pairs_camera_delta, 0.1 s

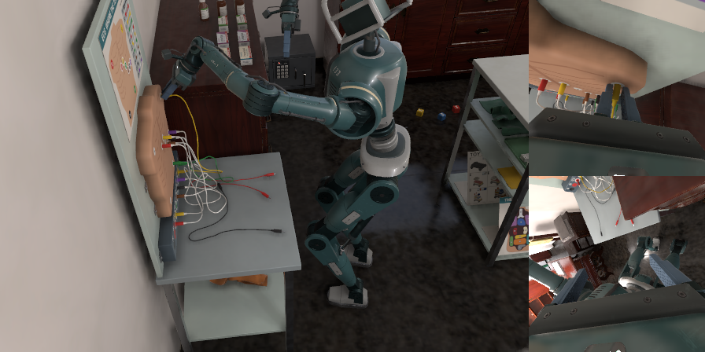R 80 -453 1740, -6 99 11, 6 -11 99, 110. L -329 -275 1593, -65 60 46, -10 -67 73, 16. Base. Camera 2028, -4 -73 -68

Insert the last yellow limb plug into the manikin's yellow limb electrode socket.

R: position x=+0 y=+0 z=+0 | L: position x=-1 y=+0 z=+1 rotation rx=+0.0 ry=+0.0 rz=+0.1 grip=+10 | base forward=+0 left=+0 turn_left=+0.0
